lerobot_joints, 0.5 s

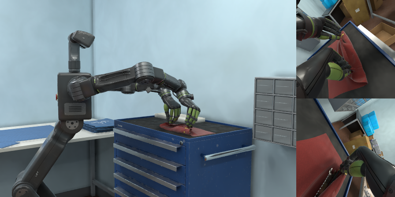R joints 108 26 -122 73 -104 97 -87, 573 -307 48, -27 -22 -94, 55 -84 4, 0, tips 14 40 126, 23 50 125, 4 51 127, -13 47 122, -28 49 110. L joints 86 3 -82 70 86 -59 -5, 523 -142 42, 0 1 -100, -35 94 0, 0, tips 16 -39 125, 22 -52 126, 5 -48 126, -13 -47 122, -28 -49 109. Torso joints 432. Base. Camera -44 -1848 343, 25 96 -10, 97 -25 0
{"right_j1.pos": 107.9, "right_j2.pos": 26.3, "right_j3.pos": -121.6, "right_j4.pos": 72.9, "right_j5.pos": -104.4, "right_j6.pos": 96.9, "right_j7.pos": -87.5, "right_grip.pos": 0, "right_thumb_x.pos": 14.1, "right_thumb_y.pos": 40.5, "right_thumb_z.pos": 125.8, "right_index_x.pos": 22.9, "right_index_y.pos": 49.5, "right_index_z.pos": 125.5, "right_middle_x.pos": 4.4, "right_middle_y.pos": 50.6, "right_middle_z.pos": 126.5, "right_ring_x.pos": -12.7, "right_ring_y.pos": 47.0, "right_ring_z.pos": 121.7, "right_little_x.pos": -27.9, "right_little_y.pos": 48.8, "right_little_z.pos": 109.5, "left_j1.pos": 86.2, "left_j2.pos": 3.4, "left_j3.pos": -82.1, "left_j4.pos": 69.5, "left_j5.pos": 86.0, "left_j6.pos": -59.0, "left_j7.pos": -4.7, "left_grip.pos": 0, "left_thumb_x.pos": 16.0, "left_thumb_y.pos": -39.0, "left_thumb_z.pos": 124.8, "left_index_x.pos": 21.9, "left_index_y.pos": -51.7, "left_index_z.pos": 126.1, "left_middle_x.pos": 4.6, "left_middle_y.pos": -48.3, "left_middle_z.pos": 126.4, "left_ring_x.pos": -12.6, "left_ring_y.pos": -46.6, "left_ring_z.pos": 121.8, "left_little_x.pos": -27.9, "left_little_y.pos": -48.7, "left_little_z.pos": 108.8, "t1.pos": 431.9, "forward.pos": 0.0, "left.pos": 0.0, "turn_left.pos": 0.0}

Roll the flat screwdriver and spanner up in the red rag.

{"right_j1.pos": 108.1, "right_j2.pos": 26.3, "right_j3.pos": -121.5, "right_j4.pos": 72.7, "right_j5.pos": -104.3, "right_j6.pos": 97.0, "right_j7.pos": -87.8, "right_grip.pos": 23, "right_thumb_x.pos": 14.8, "right_thumb_y.pos": 25.6, "right_thumb_z.pos": 124.8, "right_index_x.pos": 22.1, "right_index_y.pos": 67.7, "right_index_z.pos": 126.4, "right_middle_x.pos": 4.3, "right_middle_y.pos": 71.0, "right_middle_z.pos": 127.3, "right_ring_x.pos": -12.7, "right_ring_y.pos": 66.3, "right_ring_z.pos": 122.0, "right_little_x.pos": -29.1, "right_little_y.pos": 68.3, "right_little_z.pos": 110.4, "left_j1.pos": 86.5, "left_j2.pos": 3.2, "left_j3.pos": -81.9, "left_j4.pos": 69.1, "left_j5.pos": 86.2, "left_j6.pos": -59.3, "left_j7.pos": -4.8, "left_grip.pos": 23, "left_thumb_x.pos": 14.7, "left_thumb_y.pos": -25.5, "left_thumb_z.pos": 124.6, "left_index_x.pos": 21.3, "left_index_y.pos": -66.5, "left_index_z.pos": 126.1, "left_middle_x.pos": 3.9, "left_middle_y.pos": -66.9, "left_middle_z.pos": 126.0, "left_ring_x.pos": -12.7, "left_ring_y.pos": -65.7, "left_ring_z.pos": 122.0, "left_little_x.pos": -27.4, "left_little_y.pos": -70.6, "left_little_z.pos": 109.0, "t1.pos": 431.8, "forward.pos": 0.0, "left.pos": 0.0, "turn_left.pos": 0.0}
